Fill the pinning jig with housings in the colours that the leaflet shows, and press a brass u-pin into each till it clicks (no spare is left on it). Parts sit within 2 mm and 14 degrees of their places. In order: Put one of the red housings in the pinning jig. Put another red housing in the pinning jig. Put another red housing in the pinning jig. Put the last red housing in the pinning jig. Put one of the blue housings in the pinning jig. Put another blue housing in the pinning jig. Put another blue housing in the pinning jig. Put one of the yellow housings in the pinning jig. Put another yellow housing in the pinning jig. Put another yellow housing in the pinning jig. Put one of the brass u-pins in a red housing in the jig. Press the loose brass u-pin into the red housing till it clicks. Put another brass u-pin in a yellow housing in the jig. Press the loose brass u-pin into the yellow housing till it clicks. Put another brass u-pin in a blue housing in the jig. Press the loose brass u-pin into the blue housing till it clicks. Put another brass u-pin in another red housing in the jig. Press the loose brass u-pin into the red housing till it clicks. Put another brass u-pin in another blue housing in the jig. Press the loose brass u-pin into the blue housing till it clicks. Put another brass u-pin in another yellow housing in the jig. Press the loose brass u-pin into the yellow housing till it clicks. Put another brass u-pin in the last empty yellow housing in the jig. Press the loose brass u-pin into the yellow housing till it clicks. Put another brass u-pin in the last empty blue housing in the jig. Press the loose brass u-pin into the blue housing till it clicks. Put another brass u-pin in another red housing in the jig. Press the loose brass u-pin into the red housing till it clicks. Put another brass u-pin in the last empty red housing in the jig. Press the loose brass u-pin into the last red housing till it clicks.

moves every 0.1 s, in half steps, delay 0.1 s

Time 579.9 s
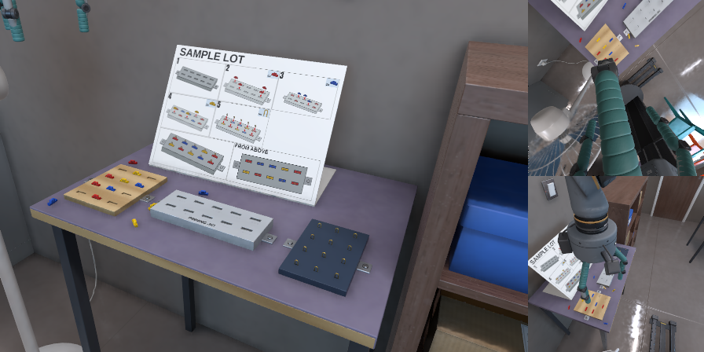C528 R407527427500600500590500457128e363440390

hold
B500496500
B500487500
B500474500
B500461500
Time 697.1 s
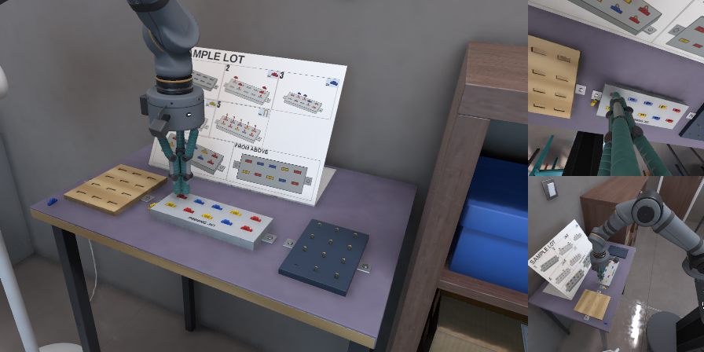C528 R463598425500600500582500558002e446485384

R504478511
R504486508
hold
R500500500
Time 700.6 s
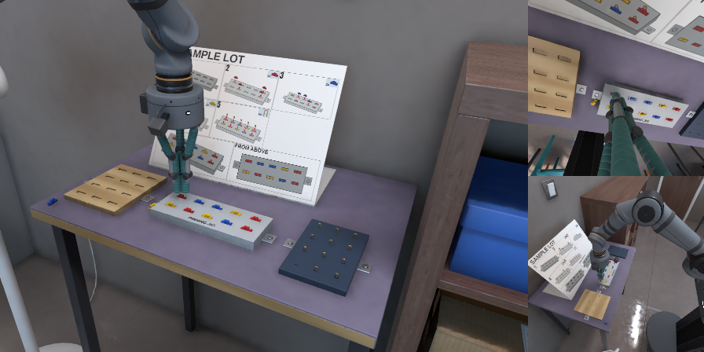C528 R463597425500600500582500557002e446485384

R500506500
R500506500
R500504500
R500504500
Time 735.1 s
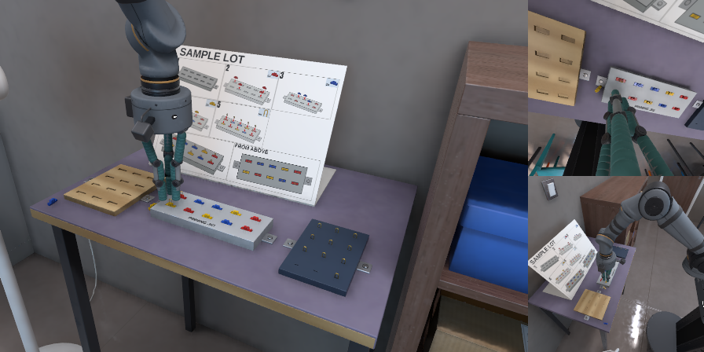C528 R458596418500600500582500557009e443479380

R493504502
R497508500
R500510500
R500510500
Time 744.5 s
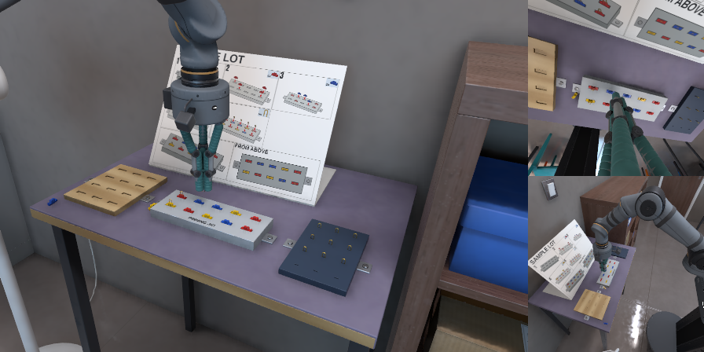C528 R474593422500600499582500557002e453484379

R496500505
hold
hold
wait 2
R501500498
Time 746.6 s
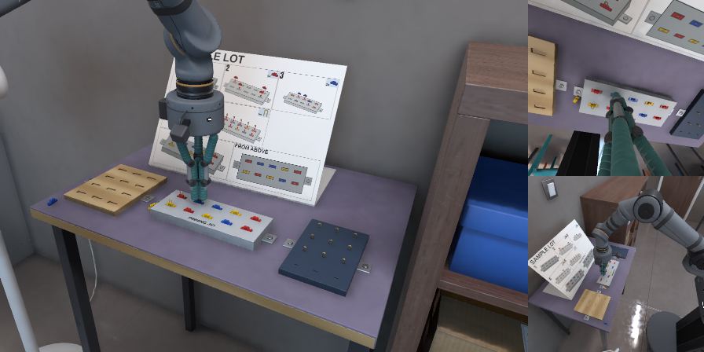C528 R472598421500600500582500557002e453486381

hold
hold
hold
hold
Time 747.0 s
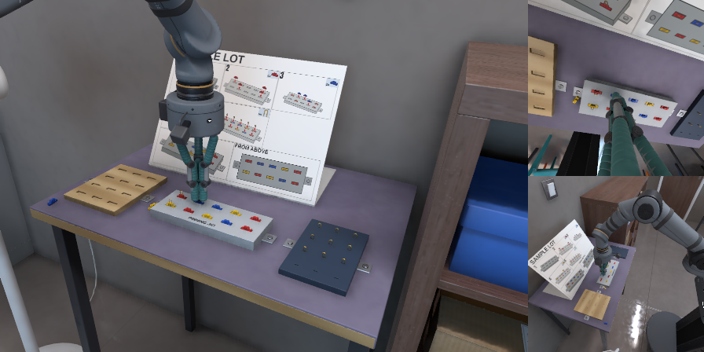C528 R472599421500600500582500557002e453486381

hold
hold
R500502500500498500510
R500502500500498500507
R500500500
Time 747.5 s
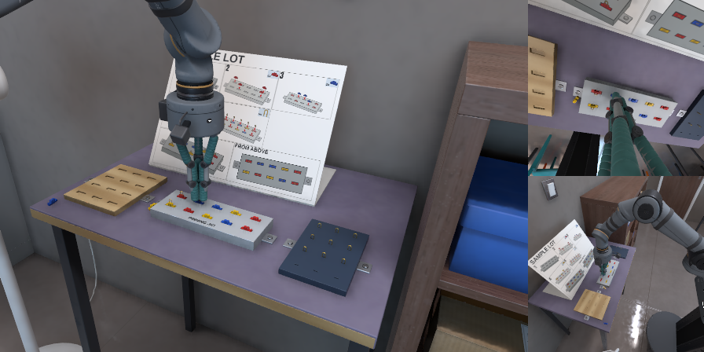C528 R472599421500600500582500557005e453487381

hold
hold
hold
R500492500
R500486500
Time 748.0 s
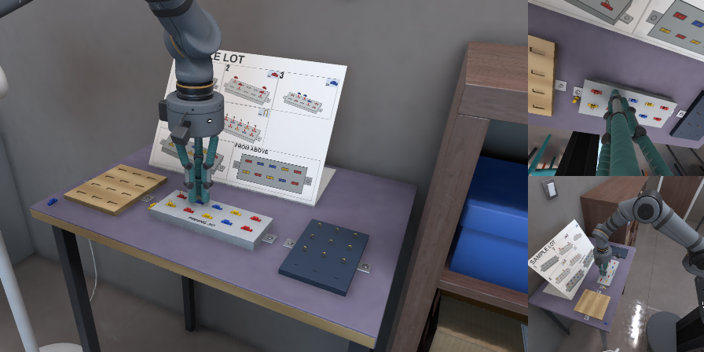C528 R472599421500600500582500557013e453486381

R497486500
R493490502500500500487
R491496505
R490502502
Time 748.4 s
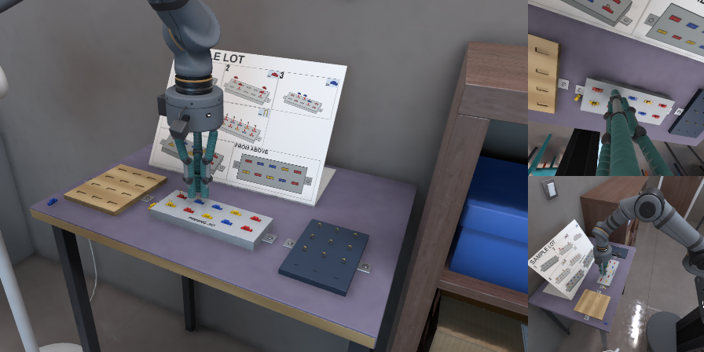C528 R472596421500600500582500558011e452485380

R494506501
R499508502
R499508502
R498510499
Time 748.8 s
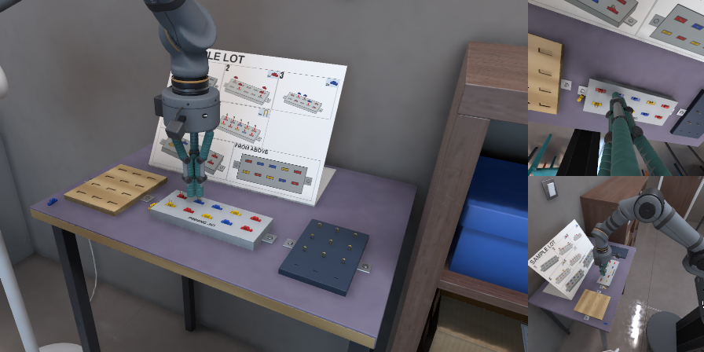C528 R471597422500600500582500558002e451485381

R498510499
R498514499
R497518500
R497520500
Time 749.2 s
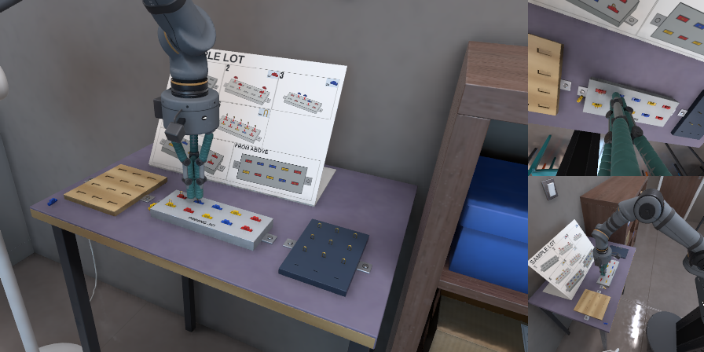C528 R470598422500600500582500557002e451486381

hold
hold
hold
R497508497
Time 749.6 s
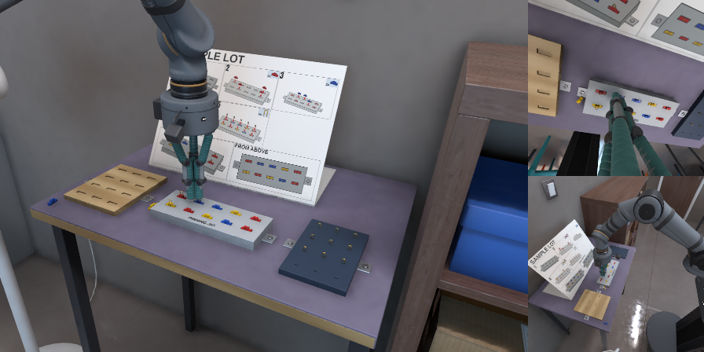C528 R470598422501600501582499558002e451486381

R497500497
R498490499
R501482498500500500520
R516482490
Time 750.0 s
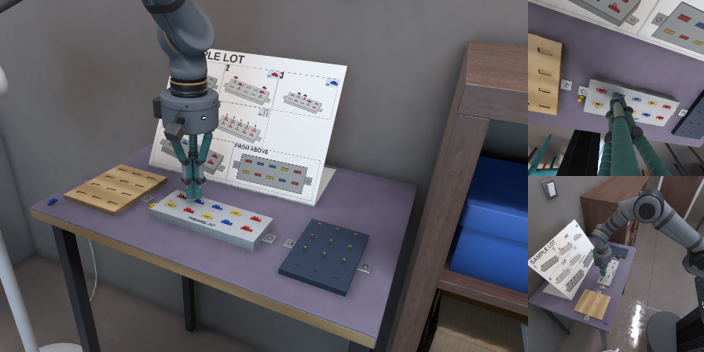C528 R470597422500600500582500558002e451485381

R532490477
R559498461
R580500447
R597500437
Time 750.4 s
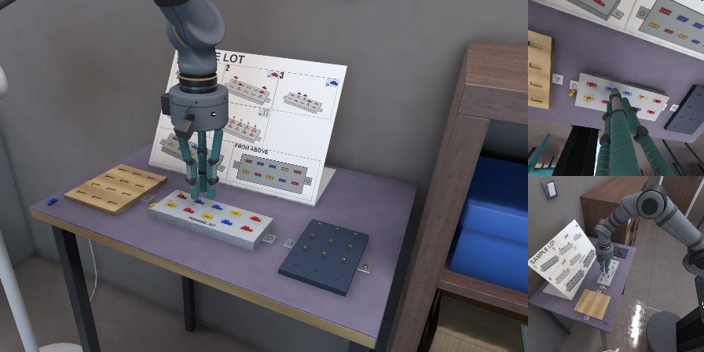C528 R477595417500600500582500558022e455483377

R603500432500502500500
R604500431
R602500431
R596500434
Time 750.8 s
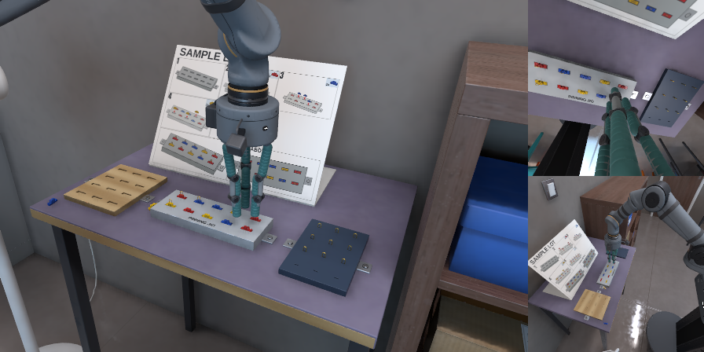C528 R499595403500600500582500557022e470484367

R587500442
R571500452
R551500467
R531504482
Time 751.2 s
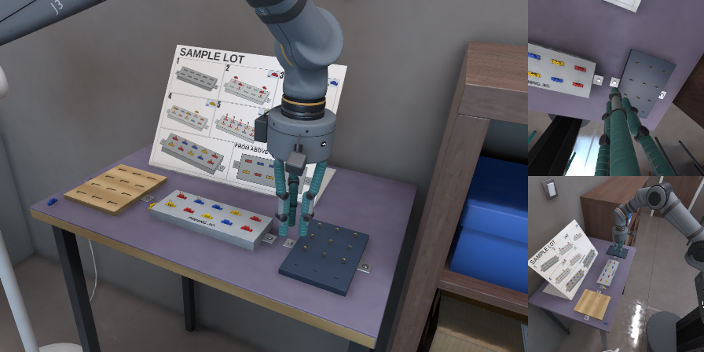C528 R519595389500600500582500557022e483488357

R515510492
R505514497
R503512500
R500506500
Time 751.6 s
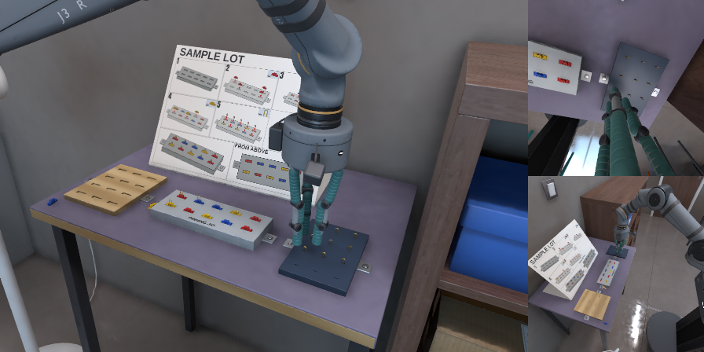C528 R522597387500600500582500557022e484490356

hold
hold
hold
hold
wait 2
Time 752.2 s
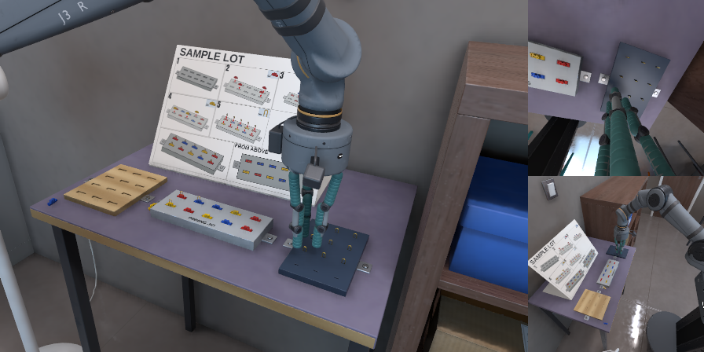C528 R522598387500600500582500557022e484490356

R502508501500500500490
R502516504
R502518504
R502514504
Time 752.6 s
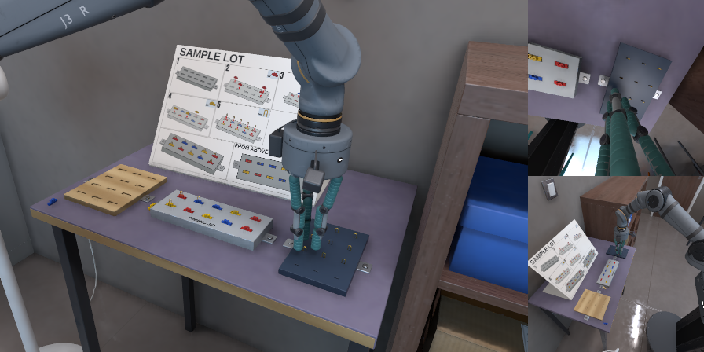C528 R522600388500600500582500557012e485492357

R500510503
R500508500
R500506500
R500504500
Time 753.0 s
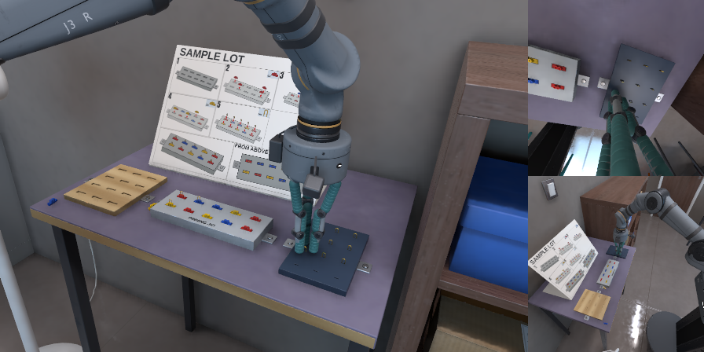C528 R522602388500600500582500557012e485493357

R500504500
R500504500
hold
hold
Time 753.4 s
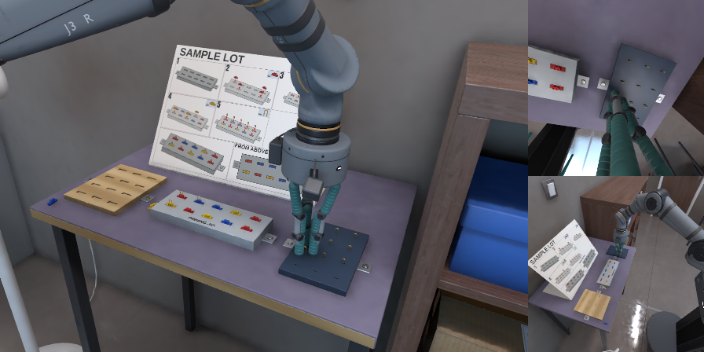C528 R522603388500600500582500557012e485494358

hold
R500500500500500500488
hold
hold
hold
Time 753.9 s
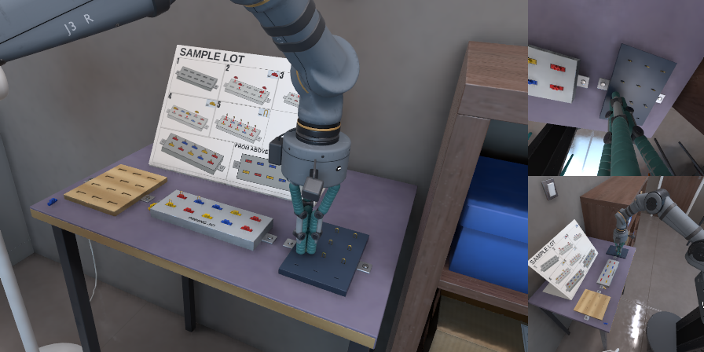C528 R522603388500600500582500557003e486494358

hold
hold
hold
hold
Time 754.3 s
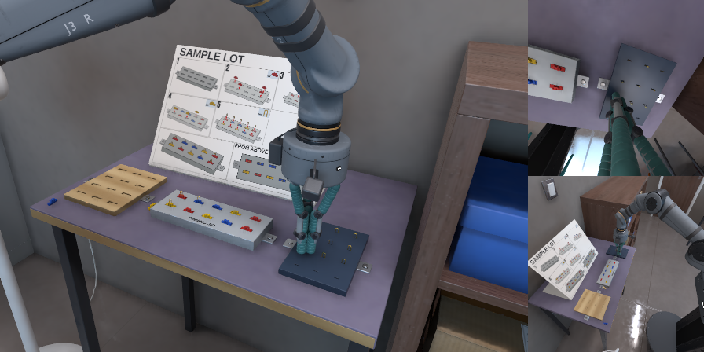C528 R522603388500600500582500557002e486494358

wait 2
R500492500
R500480500
R500468500
R497464500
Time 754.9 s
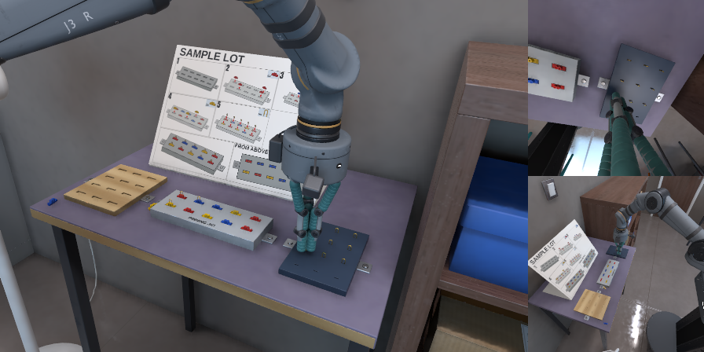C528 R523601388500600500582499557002e485492357

R488468505
R474474512
R446486528
R420496540
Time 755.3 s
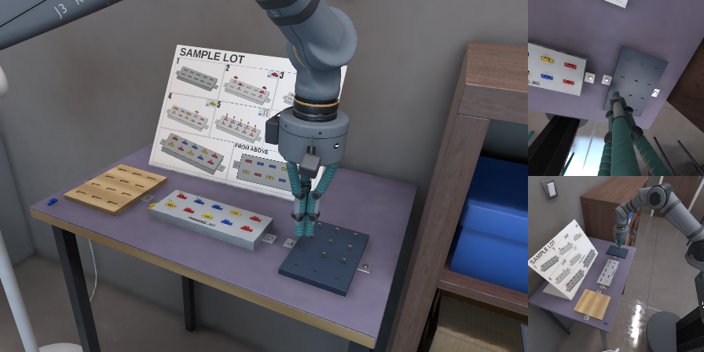C528 R520594389500600501582499557002e482487357

R401500550e436474546
R393500554
R389500556
R390500554
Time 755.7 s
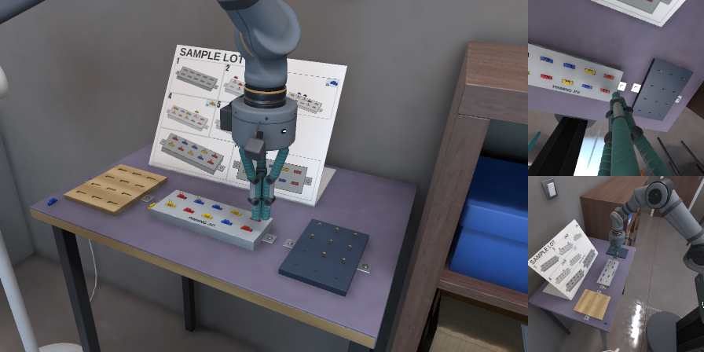C528 R500593399501600500582499557002e469481365

R398500548
R408500545
R428500536
R450500526
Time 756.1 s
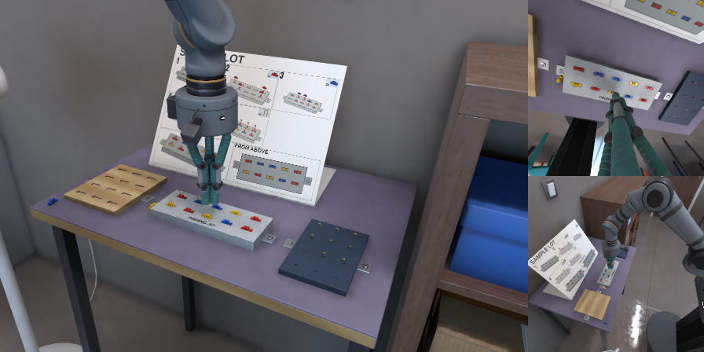C528 R477593410501600500582499557002e455478374

R470500514
R486500507
hold
hold
